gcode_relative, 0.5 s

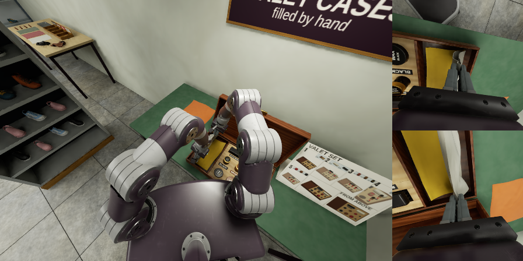R 498 -220 913, 10 9 -99, 71 69 14, 8. L 351 -71 912, 10 9 -99, 70 70 13, 9. Base. Head -8 55. Camera 14 -12 1672, 57 -8 -82, -14 -99 0

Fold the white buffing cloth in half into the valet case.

T1 G91 G1 X-17.9 Y-17.8 Z-20.8 A2.9 B-2.8 C0.0 S4.5
T2 G91 G1 X-18.1 Y-18.3 Z-20.7 A2.7 B-3.0 C0.0 S5.3
